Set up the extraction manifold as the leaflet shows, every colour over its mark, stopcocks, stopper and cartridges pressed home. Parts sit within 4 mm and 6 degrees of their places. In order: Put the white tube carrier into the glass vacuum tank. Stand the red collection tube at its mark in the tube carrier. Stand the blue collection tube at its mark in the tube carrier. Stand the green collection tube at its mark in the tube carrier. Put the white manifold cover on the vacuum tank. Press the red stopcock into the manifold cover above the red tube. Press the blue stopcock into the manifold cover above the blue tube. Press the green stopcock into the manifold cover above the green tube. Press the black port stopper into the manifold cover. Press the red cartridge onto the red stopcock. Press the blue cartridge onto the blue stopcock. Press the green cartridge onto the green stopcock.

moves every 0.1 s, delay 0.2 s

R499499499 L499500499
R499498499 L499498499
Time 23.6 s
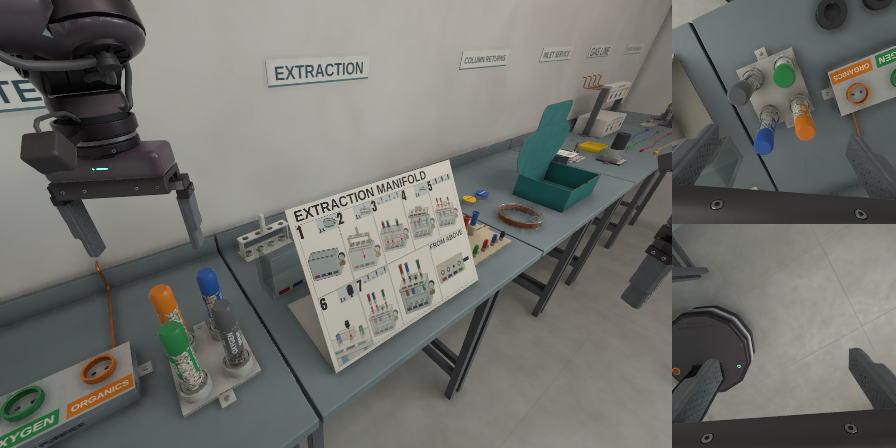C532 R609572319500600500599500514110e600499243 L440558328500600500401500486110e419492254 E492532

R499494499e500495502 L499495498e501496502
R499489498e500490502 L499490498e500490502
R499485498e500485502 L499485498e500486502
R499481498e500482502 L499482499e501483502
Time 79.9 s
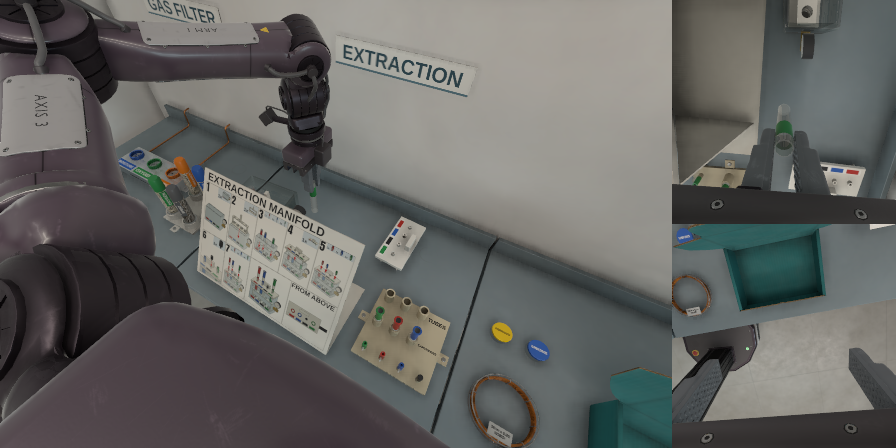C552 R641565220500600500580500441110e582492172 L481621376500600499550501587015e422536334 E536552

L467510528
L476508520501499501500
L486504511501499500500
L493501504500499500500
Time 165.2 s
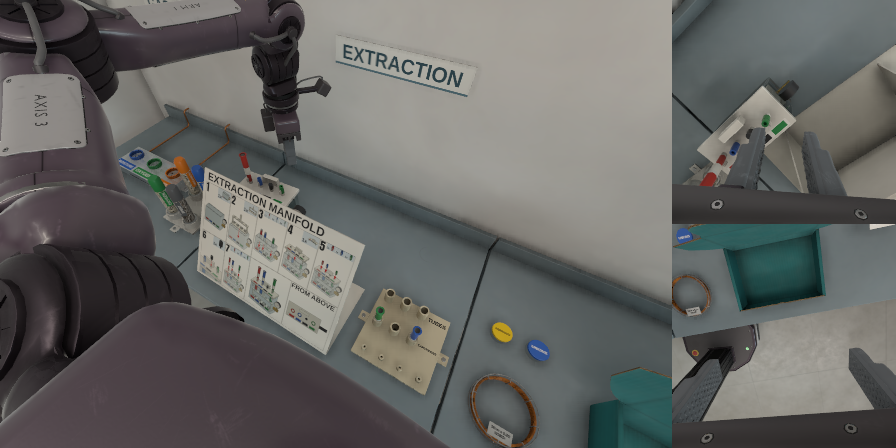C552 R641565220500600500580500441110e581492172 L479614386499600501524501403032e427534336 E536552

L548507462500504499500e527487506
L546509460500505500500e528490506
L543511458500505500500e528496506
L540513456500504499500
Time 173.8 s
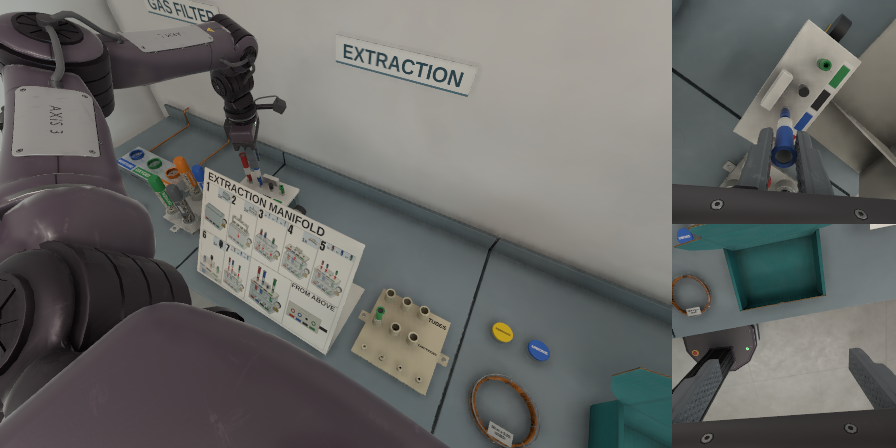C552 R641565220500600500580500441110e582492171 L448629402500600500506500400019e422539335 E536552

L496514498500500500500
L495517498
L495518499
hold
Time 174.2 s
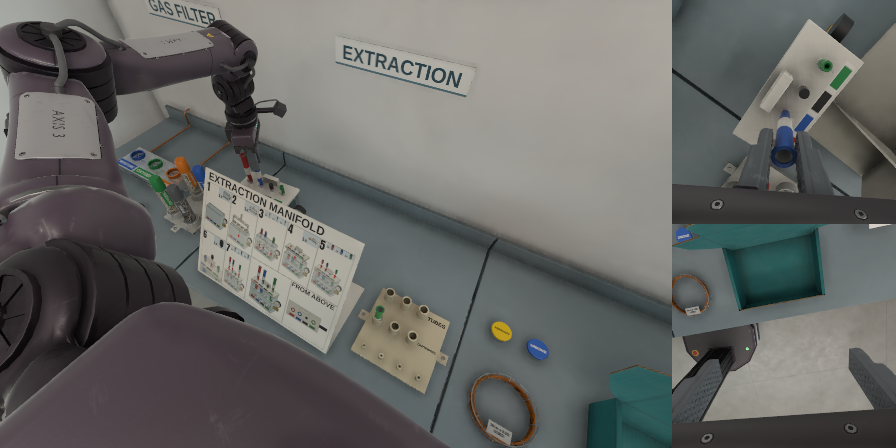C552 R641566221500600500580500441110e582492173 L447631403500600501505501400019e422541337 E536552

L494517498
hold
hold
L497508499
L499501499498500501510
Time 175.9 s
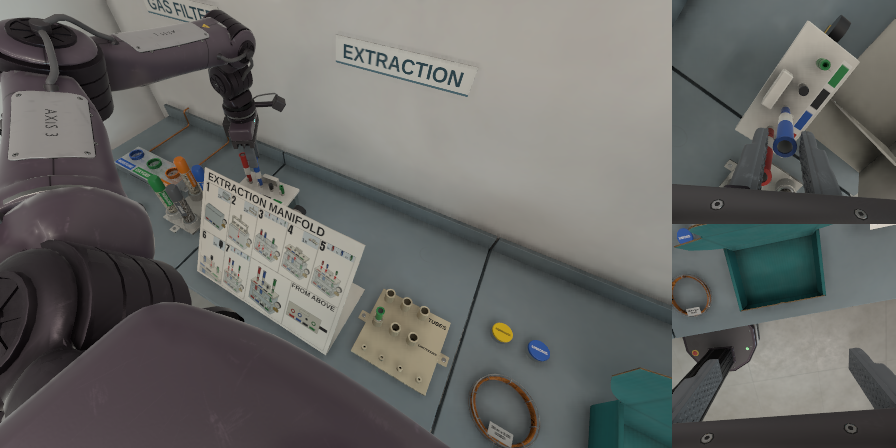C552 R641565220500600500580500441110e582492171 L448624402500600500505500400027e421539334 E536552

L529473479500504501500e502486498
L542478472500505501500e504483498
L549484467500506500500e507485500
L551488465499507500500e511488502
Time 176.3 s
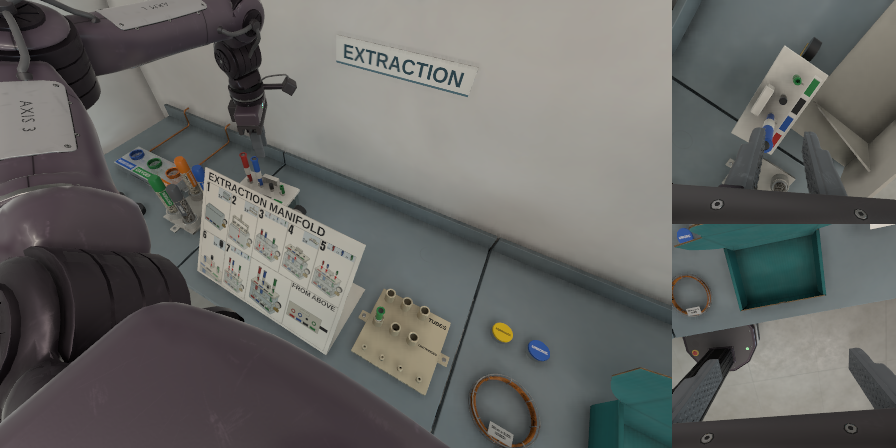C552 R641565220500600500580500441110e582492171 L461612394500600501500501400032e420533332 E536552

L551490464499507500500e516490505
L551491463500508500500e518490506
L551492463500509499500e523489507
L551494462499509499500e527483505
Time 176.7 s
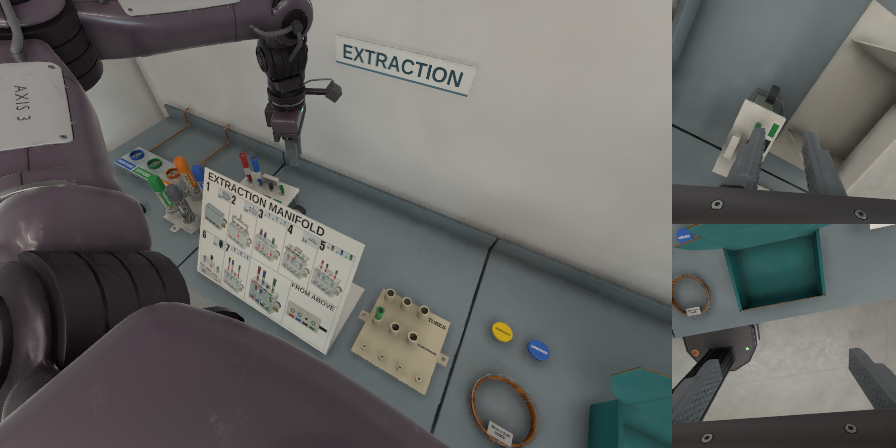C552 R641565220500600500580500441110e582492172 L483608378499600501488501401032e425528334 E536552

L550496460499509499500e531482504
L548497460500509500500e532486505
L547500458500510500500e534492506
L545504456499510499500e535494505
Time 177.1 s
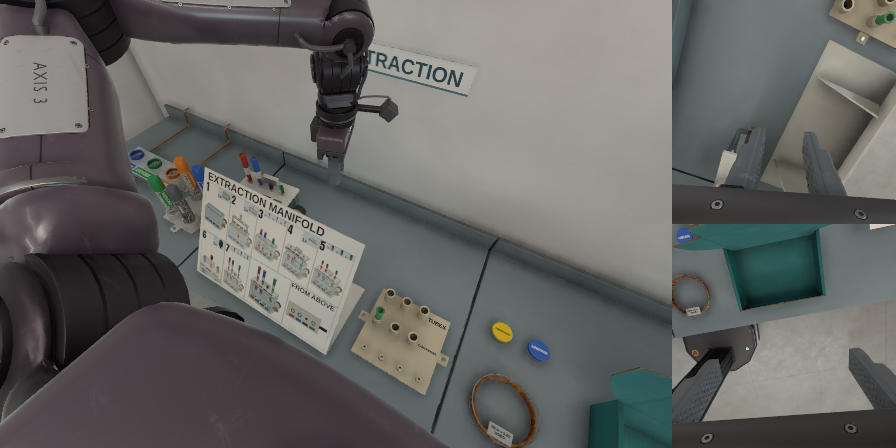C552 R641565220500600500580500441110e581492172 L506606361499600501475500403032e438521336 E536552

L539510454499509499500e534497504
L532517453500509499500e532501504
L520527453500509499500
L508535455500508499500
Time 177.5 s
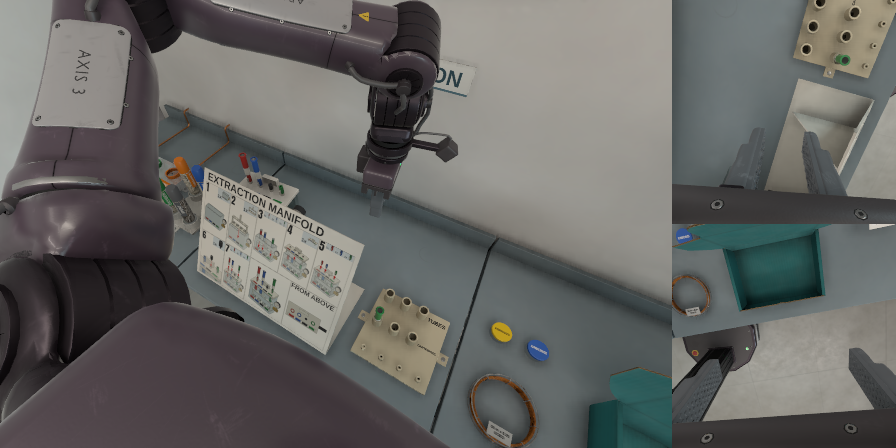C552 R641566220500600500580500441110e581492172 L523611340499600500461500408032e452520338 E536552

L500543460500508499500
L496549465499508499500
L496554472499507500500
L497557478500506500500
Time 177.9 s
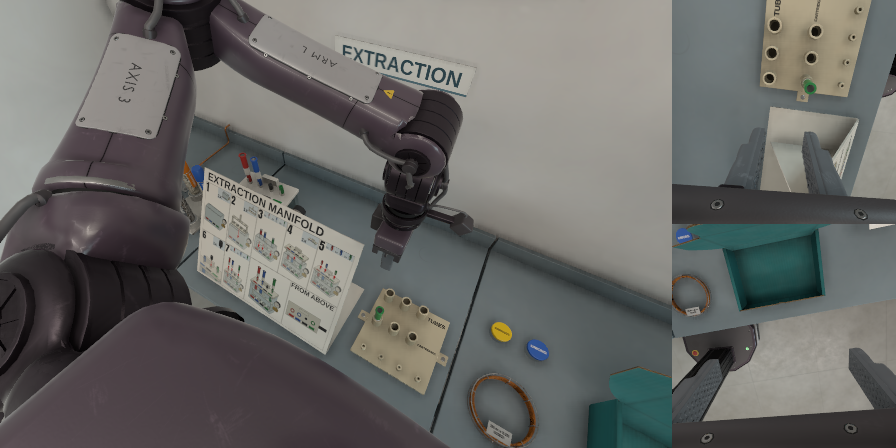C552 R640566220500600500580500441110e581492172 L525630322500600500449500414032e461528341 E536552

L498554485500505499500
L498549492500504499500
L497539497
L497530499500501500500e506523501
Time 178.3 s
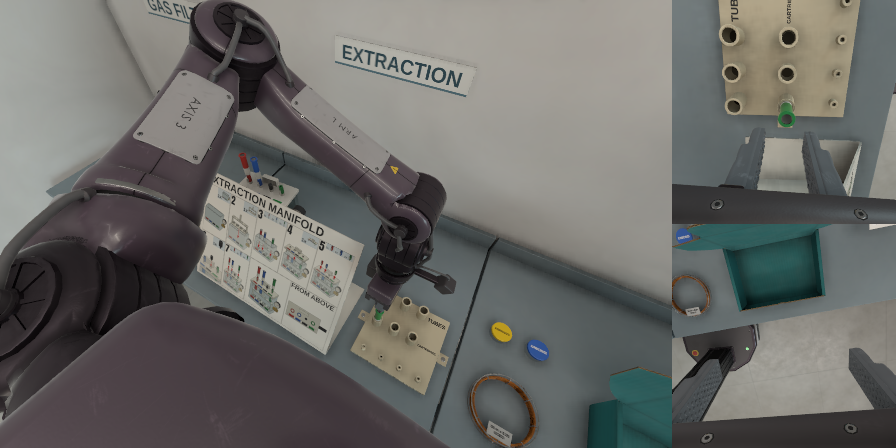C552 R641566220500600500580500441110e581492172 L525654315500600500442500418032e470542342 E536552

L498524500e502523501
L499520500e501521500
L499513500e498515501
L499507500e496512501
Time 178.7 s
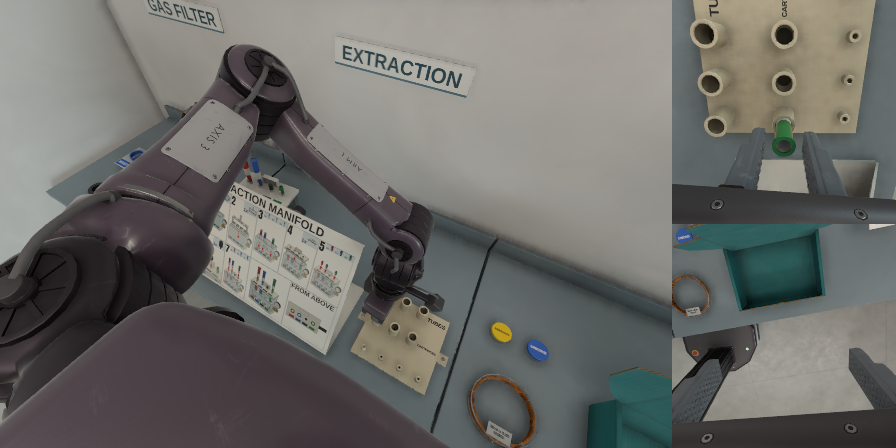C552 R641566220500600500580500441110e581492172 L525666315499600500442500419032e472552343 E536552

hold
hold
hold
hold
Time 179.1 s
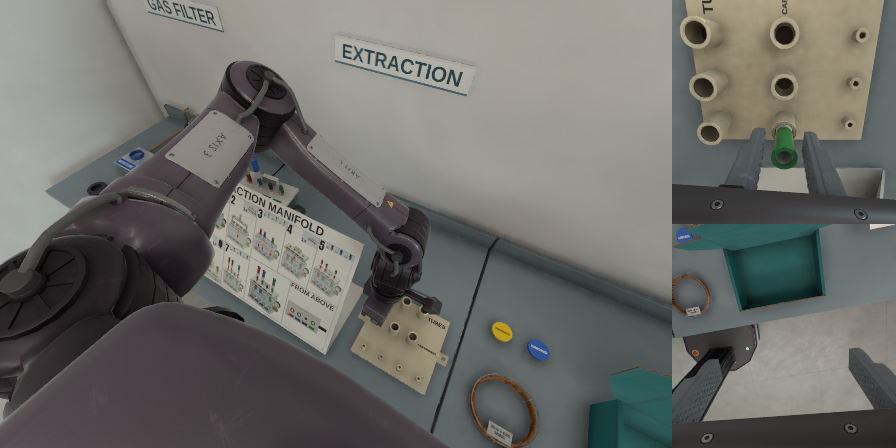C552 R640565220500600500580500441110e581492172 L524667315500600500442500419032e471554343 E536552

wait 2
L498500500
L498500501
hold
L498500500
hold
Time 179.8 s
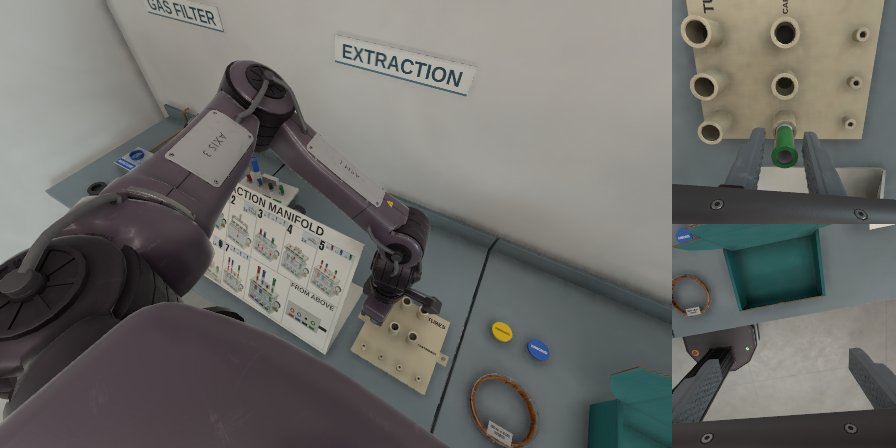C552 R641565220500600500580500441110e581492172 L524667315500600500442500419032e471554343 E536552

hold
L498500499500501499500
L499500499500501499468
hold
L499499500
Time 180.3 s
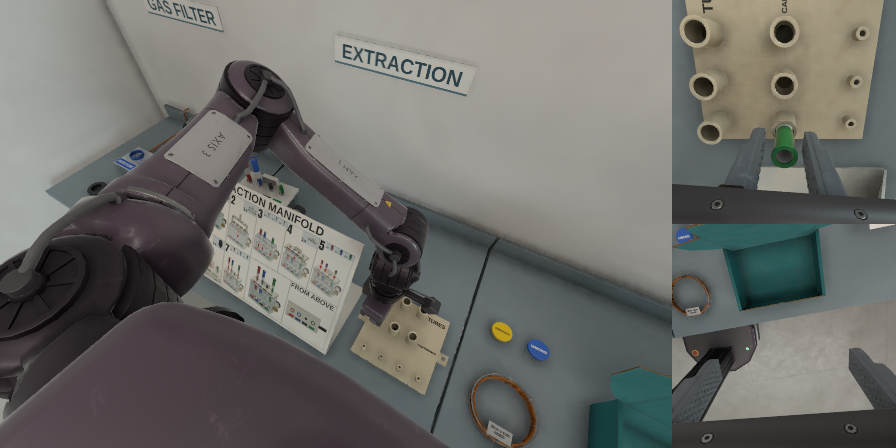C552 R641565220500600500580500441110e581492172 L524668315500600500441500419032e470555343 E536552

hold
hold
hold
hold
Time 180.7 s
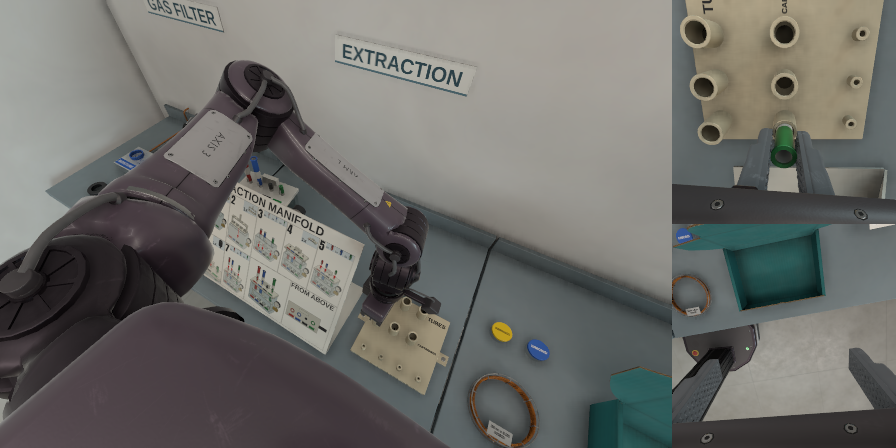C552 R641565220500600500580500441110e581492172 L524668315500600500441500419019e470554343 E536552

L498497500
L498494500
L499486499
L499477499
L499467500
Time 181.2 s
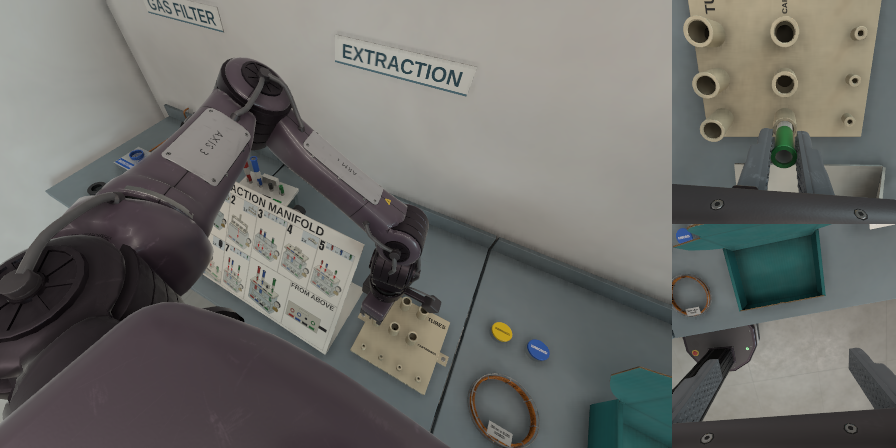C552 R641565220500600500580500441110e581492172 L524664315500600500441500419019e469553343 E536552

L499459501500498500500
L500451506500496500500
L501446512500494500500
L503446521500493501500e487470497
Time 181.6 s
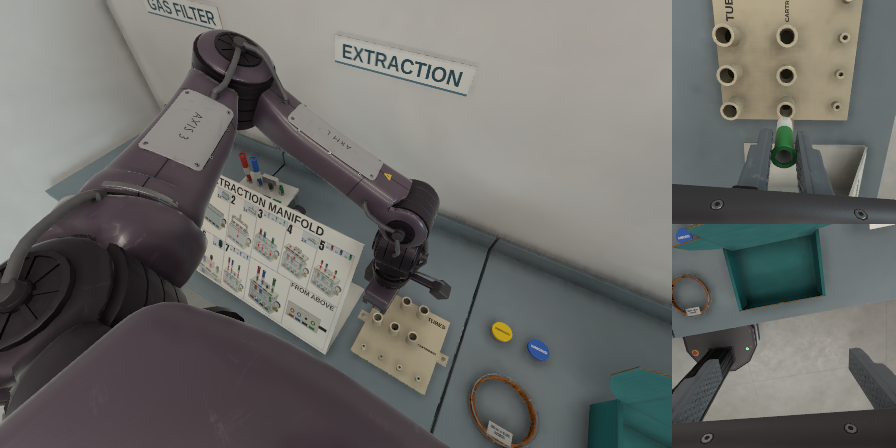C552 R640565220500600500580500441110e581492172 L525647317501600500444501417019e464543344 E536552

L505450530500493501500e490471495
L506457539500492500500e492470493
L502465545500491500500e493476493
L491473548500491500500e486487496
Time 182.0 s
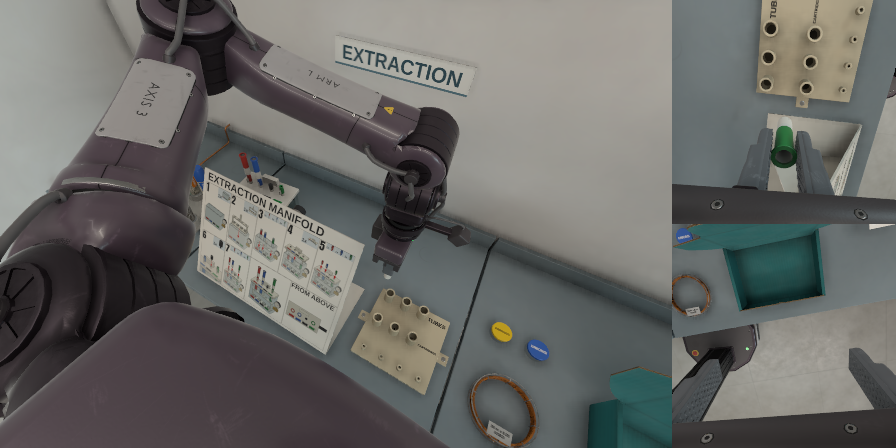C552 R641566220500600500580500441110e581492172 L527625329501600500453500412019e458530341 E536552

L478479548500490500500e478495498
L466484547500490500500e472497497
L459488544501490500500e468503497
L454490541501490500500e468508497
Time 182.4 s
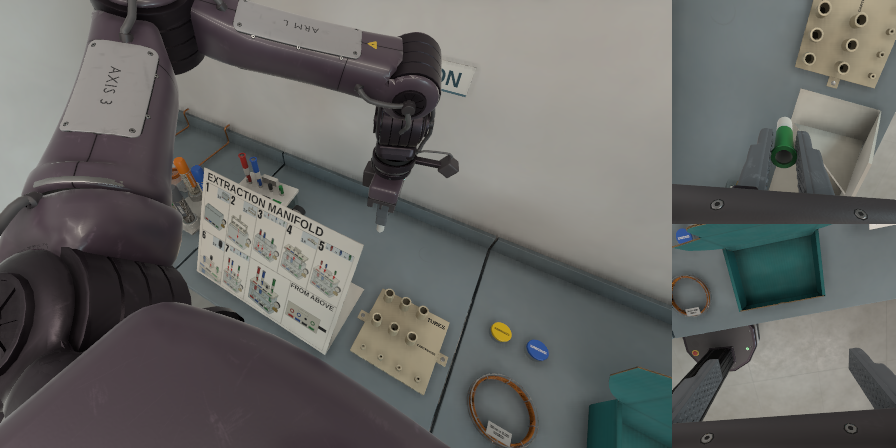C552 R640566220500600500580500441110e581492171 L519615351500600499467500406019e448526340 E536552

L452492538500490501500
L451495536500490501500
L451496534501490500500
L450498533501490500500
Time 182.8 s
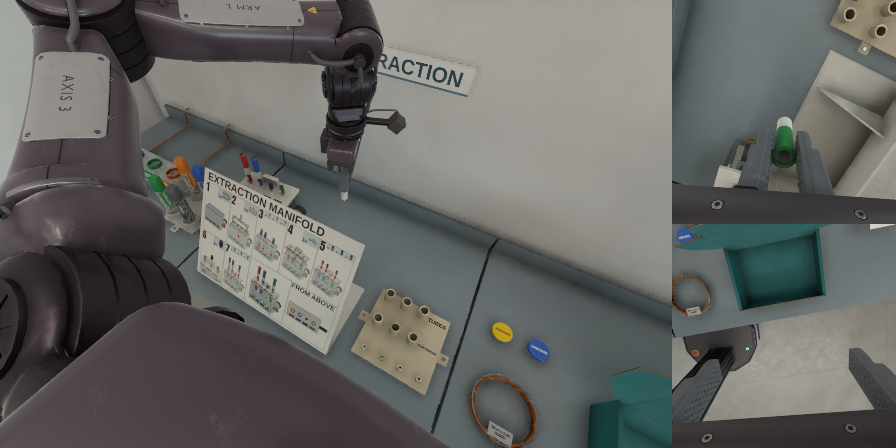C552 R641565220500600500580500441110e581492171 L499611369500600500482500402019e434529337 E536552

L449500533500491501500
L450504533500492501500e489504496
L453510531500493500500e492504497
L461518526501494500500
